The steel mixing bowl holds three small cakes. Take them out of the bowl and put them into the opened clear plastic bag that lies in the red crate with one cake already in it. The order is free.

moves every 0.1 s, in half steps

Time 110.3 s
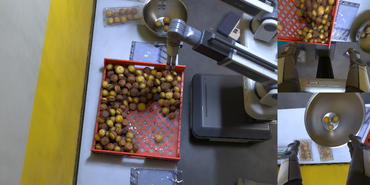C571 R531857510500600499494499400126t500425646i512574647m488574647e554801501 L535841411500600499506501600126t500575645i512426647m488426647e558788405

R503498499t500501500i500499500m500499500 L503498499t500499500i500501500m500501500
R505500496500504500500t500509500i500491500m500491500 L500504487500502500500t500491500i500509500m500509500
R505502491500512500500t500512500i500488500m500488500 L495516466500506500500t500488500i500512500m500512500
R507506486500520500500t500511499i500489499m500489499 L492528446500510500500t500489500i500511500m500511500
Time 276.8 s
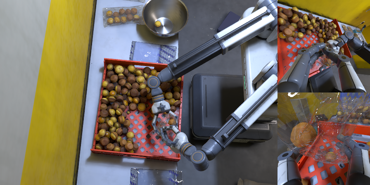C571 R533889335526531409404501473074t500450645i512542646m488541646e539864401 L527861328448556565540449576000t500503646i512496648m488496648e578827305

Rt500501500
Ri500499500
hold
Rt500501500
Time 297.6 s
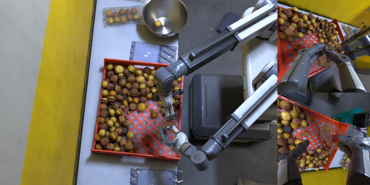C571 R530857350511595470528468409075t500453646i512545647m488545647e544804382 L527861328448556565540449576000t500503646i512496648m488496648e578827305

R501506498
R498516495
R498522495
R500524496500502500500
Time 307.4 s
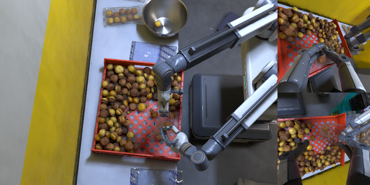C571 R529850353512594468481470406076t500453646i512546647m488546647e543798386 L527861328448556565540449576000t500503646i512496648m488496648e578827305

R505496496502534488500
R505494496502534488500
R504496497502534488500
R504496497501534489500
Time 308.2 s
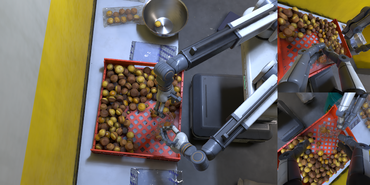C571 R530849351511593465436480426076t500453646i512546647m488546647e544798386 L527861328448556565540449576000t500503646i512496648m488496648e578827305

R504496497501534489500
R504496497501534489500
R504496497502534488500
R504496497502534488500
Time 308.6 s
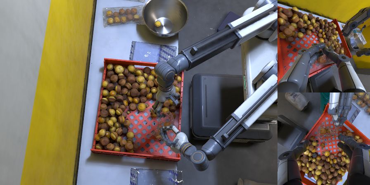C571 R531849350511592463416489447076t500453646i512546647m488546647e545798386 L527861328448556565540449576000t500503646i512496648m488496648e578827305

R505496496501534489500
R505494496501534489500
R504494497501534489500
R503496499501530489500
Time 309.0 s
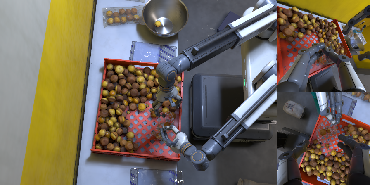C571 R531848349509592462405497470076t500453646i512546647m488546647e546798385 L527861328448556565540449576000t500503646i512496648m488496648e578827305

R503496499501518494500
hold
hold
hold
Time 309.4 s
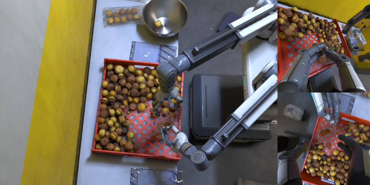C571 R531848348509592462403499475076t500453646i512546647m488546647e546798385 L527861328448556565540449576000t500503646i512496648m488496648e578827305

hold
hold
hold
hold
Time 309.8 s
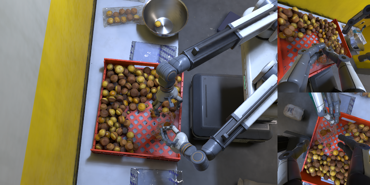C571 R531848348509592462403499475076t500453646i512546647m488546647e546798385 L527861328448556565540449576000t500503646i512496648m488496648e578827305

hold
hold
hold
hold
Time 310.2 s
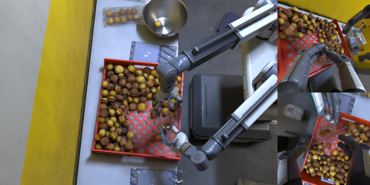C571 R531848348509592462403499475076t500453646i512546647m488546647e546798385 L527861328448556565540449576000t500503646i512496648m488496648e578827305

hold
hold
hold
hold
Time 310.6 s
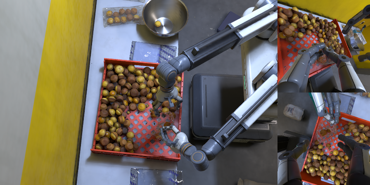C571 R531848348509592462403499475076t500453646i512546647m488546647e546798385 L527861328448556565540449576000t500503646i512496648m488496648e578827305

hold
hold
hold
hold
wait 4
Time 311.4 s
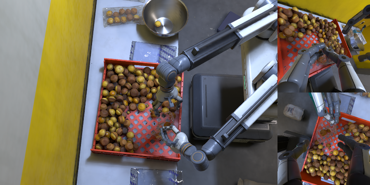C571 R531848348509592462403499475076t500453646i512546647m488546647e546798385 L527861328448556565540449576000t500503646i512496648m488496648e578827305

hold
hold
hold
hold
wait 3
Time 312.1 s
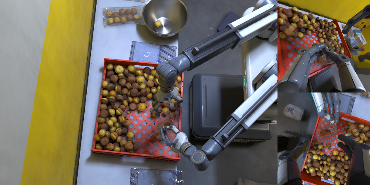C571 R531848348509592462403499475076t500453646i512546647m488546647e546798385 L527861328448556565540449576000t500503646i512496648m488496648e578827305

hold
hold
hold
hold
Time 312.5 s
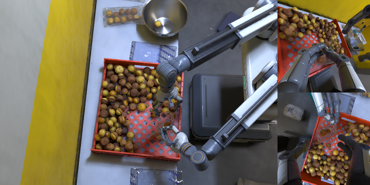C571 R531848348509592462403499475076t500453646i512546647m488546647e546798385 L527861328448556565540449576000t500503646i512496648m488496648e578827305

hold
hold
hold
hold
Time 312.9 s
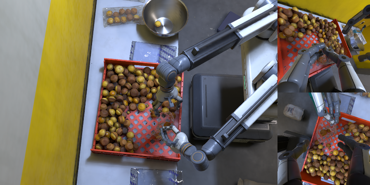C571 R531848348509592462403499475076t500453646i512546647m488546647e546798385 L527861328448556565540449576000t500503646i512496648m488496648e578827305

hold
hold
hold
hold
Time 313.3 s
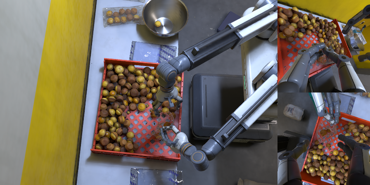C571 R531848348509592462403499475076t500453646i512546647m488546647e546798385 L527861328448556565540449576000t500503646i512496648m488496648e578827305

hold
hold
hold
hold
hold
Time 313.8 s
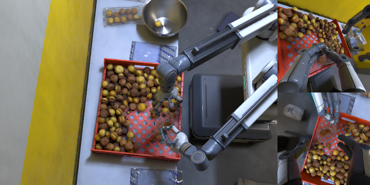C571 R531848348509592462403499475076t500453646i512546647m488546647e546798385 L527861328448556565540449576000t500503646i512496648m488496648e578827305

hold
hold
hold
hold
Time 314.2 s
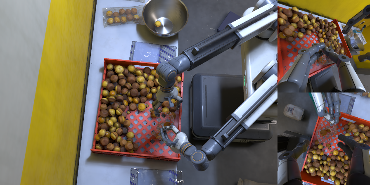C571 R531848348509592462403499475076t500453646i512546647m488546647e546798385 L527861328448556565540449576000t500503646i512496648m488496648e578827305

hold
hold
hold
hold
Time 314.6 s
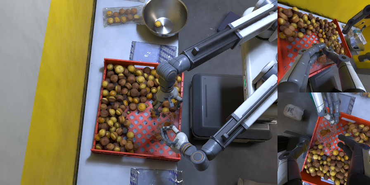C571 R531848348509592462403499475076t500453646i512546647m488546647e546798385 L527861328448556565540449576000t500503646i512496648m488496648e578827305

hold
R492504523500506500500t500504500i500495500m500495500
R482510547500512500500
R474516568500520500500t500504500i500495500m500495500
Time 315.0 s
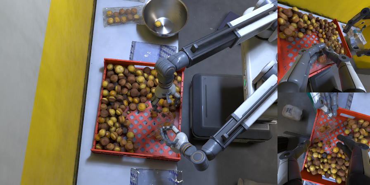C571 R529849353507592462402499479070t500455646i512542647m488543647e545799389 L527861328448556565540449576000t500503646i512496648m488496648e578827305

R472524576500524500500t500504500i500495500m500495500
R473544574501528498500t500504500i500496500m500496500
R478562563503530499500t500504500m500497500
R487578543503528499500i500498500m500498500
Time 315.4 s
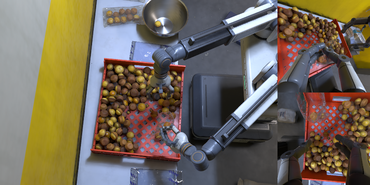C571 R523859367501592462400500499061t500460646i512538647m488538647e545807402 L527861328448556565540449576000t500503646i512496648m488496648e578827305

R496588521502526501500t500503500i500497500m500497500
R499594506502522501500i500498500m500499500
R504594497500518500500t500501500i500500499
R502590488500514500500i500501500
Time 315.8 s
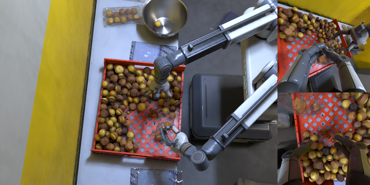C571 R522879370495593463401501515056t500462646i512536647m488536647e547823404 L527861328448556565540449576000t500503646i512496648m488496648e578827305

R500582482500508500500
R499566481
R499546484500502500500
R500524491
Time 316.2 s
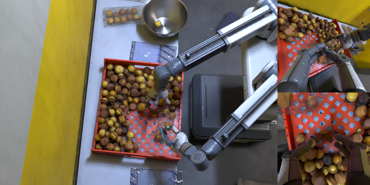C571 R521894365494593463402501519057t500462646i512537647m488536647e547836400 L527861328448556565540449576000t500503646i512496648m488496648e578827305

hold
hold
hold
hold
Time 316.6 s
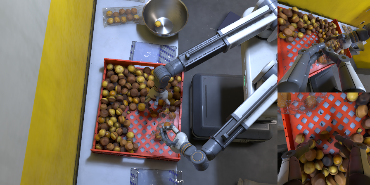C571 R521895365494593463402501519057t500462646i512537647m488536647e547837400 L527861328448556565540449576000t500503646i512496648m488496648e578827305

hold
hold
hold
hold
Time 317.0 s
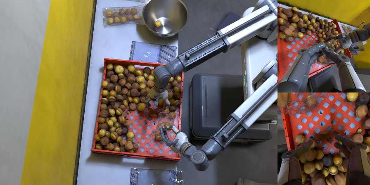C571 R521895365494593463402501519057t500462646i512537647m488536647e547837400 L527861328448556565540449576000t500503646i512496648m488496648e578827305

hold
R498512495t500503500i500497500m500498500
R496530487503502499500i500498500
R494540481t500504499i500497499m500497499
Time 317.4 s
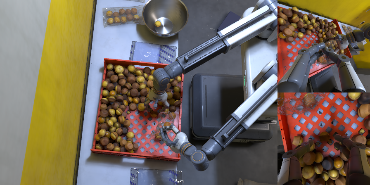C571 R521898364494593464402501520054t500464646i512536647m488535647e546839398 L527861328448556565540449576000t500503646i512496648m488496648e578827305

R496540482503502499500i500498500m500498500
R496538487t500499500i500499500m500499500
R498532490t500499500
R501518494
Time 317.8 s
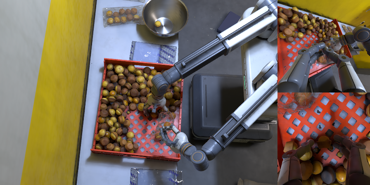C571 R519907360494594465402501521051t500465645i512534646m488534646e545846394 L527861328448556565540449576000t500503646i512496648m488496648e578827305

hold
R502498501
hold
hold
Rt500503500i500497500m500497500
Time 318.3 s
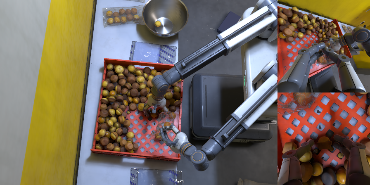C571 R519907360494593465402501521051t500465645i512534646m488534646e545847394 L527861328448556565540449576000t500503646i512496648m488496648e578827305

Rt500511500i500488500m500489500
Rt500511500m500488500
Rt500502500i500498500m500498500
Rt500502500i500499500m500498500
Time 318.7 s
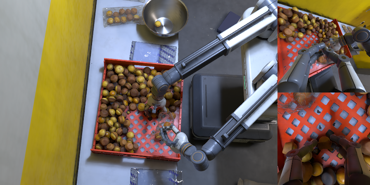C571 R519907360494593465402501521033t500474645i512525646m488525646e545847394 L527861328448556565540449576000t500503646i512496648m488496648e578827305

Rt500503500i500499500m500498500
hold
hold
Ri500498500m500498500
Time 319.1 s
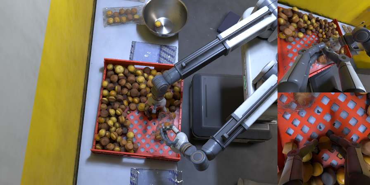C571 R519907360494593465402501521030t500477645i512524646m488524647e545847394 L527861328448556565540449576000t500503646i512496648m488496648e578827305

Rt500502500m500498500
Ri500498500
Rm500498500
R502496501i500498500m500497500
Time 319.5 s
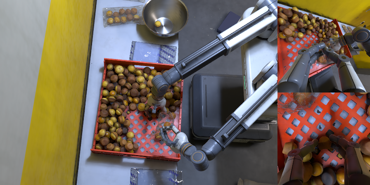C571 R519907360494593465402501521027t500477646i512522646m488523647e545847394 L527861328448556565540449576000t500503646i512496648m488496648e578827305

R501486503t500502499
R502474505
R503464508
R503460508498502499500t500501500
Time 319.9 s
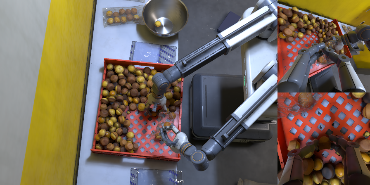C571 R520902361494593465402501521025t500478645i512521647m488522647e545844395 L527861328448556565540449576000t500503646i512496648m488496648e578827305

R501460507
R501464507
R501476507
hold
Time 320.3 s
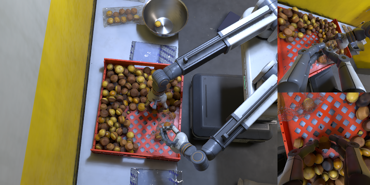C571 R520897362494593464402502522026t500478645i512521647m488521647e545838396 L527861328448556565540449576000t500503646i512496648m488496648e578827305

R502496501
hold
hold
hold
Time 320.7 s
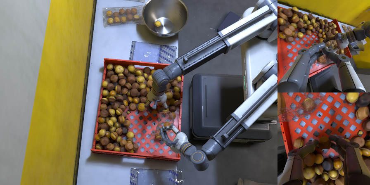C571 R520896362494593464402502522026t500478645i512521647m488521647e545838396 L527861328448556565540449576000t500503646i512496648m488496648e578827305

hold
hold
hold
R502478505500498500500
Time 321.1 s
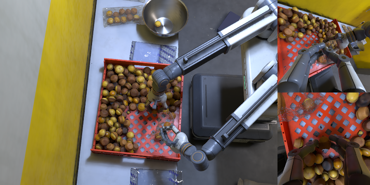C571 R520896362494593464402502521026t500478645i512521647m488521647e545838396 L527861328448556565540449576000t500503646i512496648m488496648e578827305

R501456507502494501500
R502434510504492502500
R503422511504490502500
R503414511502488501500
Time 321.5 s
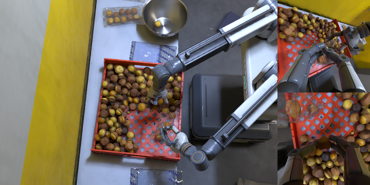C571 R520885364495594466401501516026t500478645i512521647m488521647e545828397 L527861328448556565540449576000t500503646i512496648m488496648e578827305

R503410511502488501500
R504408505504486502500
R507408499504486502500
R510410489504484502500
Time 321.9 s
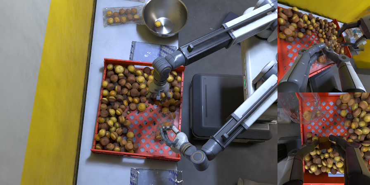C571 R521866365497595467400499507026t500478645i512521647m488521647e545811397 L527861328448556565540449576000t500503646i512496648m488496648e578827305

R511412483505484503500
R513414475505484503500
R517418468504482502500
R522432453504480502500
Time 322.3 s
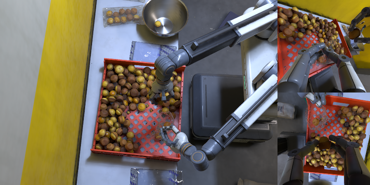C571 R524848360499596470400497494026t500478645i512521647m488521647e545796390 L527861328448556565540449576000t500503646i512496648m488496648e578827305

R526450441505480503500
R526478437504484505500
R523502442504488502500
R520512454502490501500
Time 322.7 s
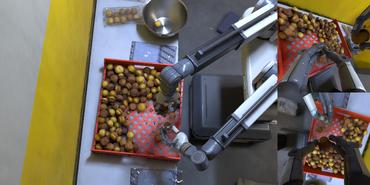C571 R529843345501597474402496481026t500478645i512521647m488521647e548791377 L527861328448556565540449576000t500503646i512496648m488496648e578827305

R515510467
R510504485
hold
hold
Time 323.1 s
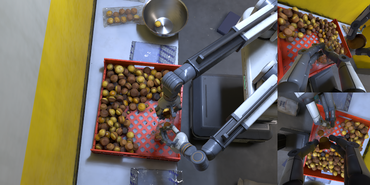C571 R531845342501597474402495479026t500478645i512521647m488521647e549792373 L527861328448556565540449576000t500503646i512496648m488496648e578827305

hold
R501496503500498500500
hold
hold
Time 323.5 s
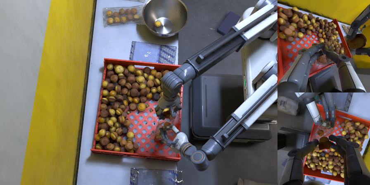C571 R530844342501597474402495478026t500478645i512521647m488521647e549792373 L527861328448556565540449576000t500503646i512496648m488496648e578827305

hold
hold
hold
hold
hold
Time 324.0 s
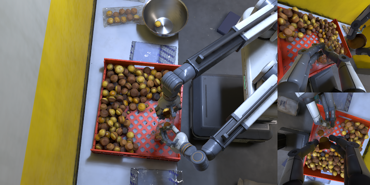C571 R530844342501597474402495478026t500478645i512521647m488521647e549792373 L527861328448556565540449576000t500503646i512496648m488496648e578827305

hold
hold
R501506498
R499514497
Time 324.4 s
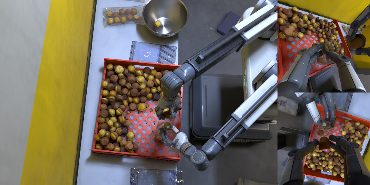C571 R530844342501597474402495479026t500478645i512521647m488521647e549792373 L527861328448556565540449576000t500503646i512496648m488496648e578827305

R500518496
R502520496
R502520496499500502500
R501516498
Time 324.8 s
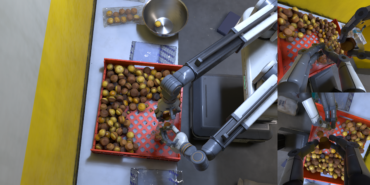C571 R530850341501597474402495478026t500478645i512521647m488521647e549797372 L527861328448556565540449576000t500503646i512496648m488496648e578827305

R501506498
hold
hold
hold
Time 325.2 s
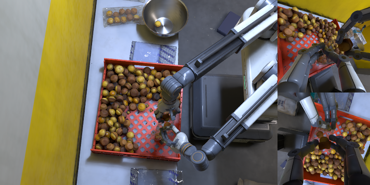C571 R530851340500597474402495479026t500478645i512521647m488521647e549798372 L527861328448556565540449576000t500503646i512496648m488496648e578827305

hold
R501498503t500499500i500501500m500500499
Rt500496500i500504500m500504500
Rt500492500i500508500m500508500
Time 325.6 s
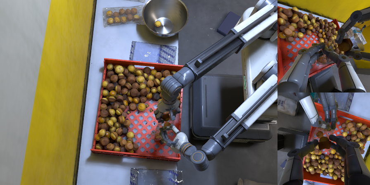C571 R530851340500597474402495479029t500476645i512522647m488523647e549798372 L527861328448556565540449576000t500503646i512496648m488496648e578827305

Rt500491500i500509500m500509500
hold
hold
Rm500501500
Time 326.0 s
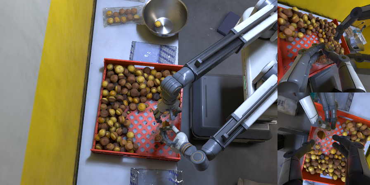C571 R530851340500597474402495479045t500468645i512530647m488531647e549798372 L527861328448556565540449576000t500503646i512496648m488496648e578827305

hold
hold
hold
hold
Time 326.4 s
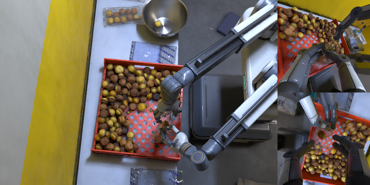C571 R530851340500597474402495479046t500467645i512531647m488531647e549798372 L527861328448556565540449576000t500503646i512496648m488496648e578827305

hold
hold
hold
hold
